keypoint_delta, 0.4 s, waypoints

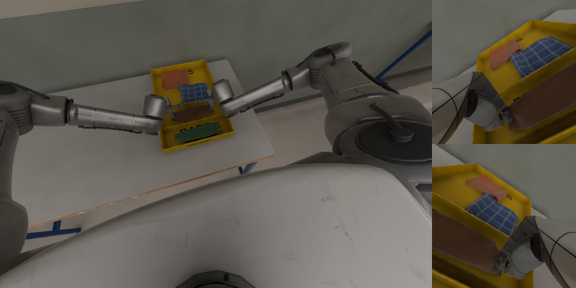R -31 621 529, -7 100 -2, -24 0 97, 0, tips 17 39 134, 18 54 135, 7 49 68, -11 46 60. L -232 620 468, 6 100 3, 34 0 -94, 0, tips 17 -41 135, 18 -55 135, 7 -48 68, -11 -47 60. Base. Camera 1462, 0 90 43, 100 0 0

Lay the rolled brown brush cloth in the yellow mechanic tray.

R501502498500500500500500500t506543477i509460473m500500500r500500500 L501502498502500495498500504t507455474i510542472m500500500r500500500 B500500500
